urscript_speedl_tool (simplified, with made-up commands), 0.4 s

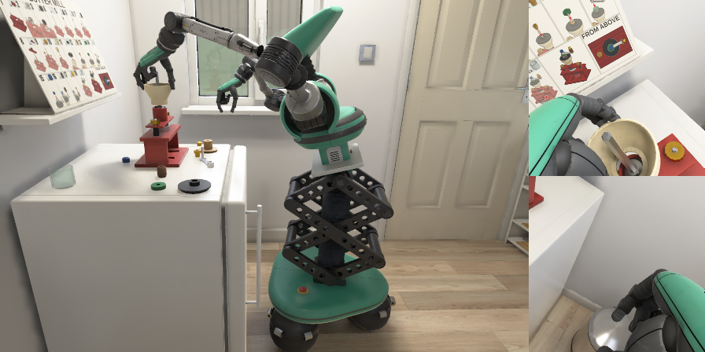R -157 258 1517, 0 99 -15, -100 -1 -4, 17, tips 15 24 124, 15 70 125, 7 43 74, -10 41 66, -21 39 60. L -335 123 1157, 3 95 30, 99 1 -12, 77, tips 15 -3 125, 24 -95 126, 6 -95 125, -10 -42 56, -22 -42 50. Base. Camera 1219, 1 35 94, 100 -2 0

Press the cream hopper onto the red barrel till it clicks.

right: speedl(in_tool([0.000, 0.000, 0.000, 0.00, 0.00, 0.00]), a=5)
right: rq_move(210)
right: set_thumb([0.000, 0.000, 0.000])
right: set_index([0.000, 0.000, 0.000])
right: set_middle([0.000, 0.000, 0.000])
right: set_ring([0.000, 0.000, 0.000])
right: set_little([0.000, 0.000, 0.000])
left: speedl(in_tool([-0.003, -0.001, 0.011, -0.03, -0.02, -0.01]), a=5)
left: rq_move(89)
left: set_thumb([0.000, 0.000, 0.000])
left: set_index([0.000, 0.000, 0.000])
left: set_middle([0.000, 0.000, 0.000])
left: set_ring([0.000, 0.000, 0.000])
left: set_little([0.000, 0.000, 0.000])
set_base([0.000, 0.000, 0.000])
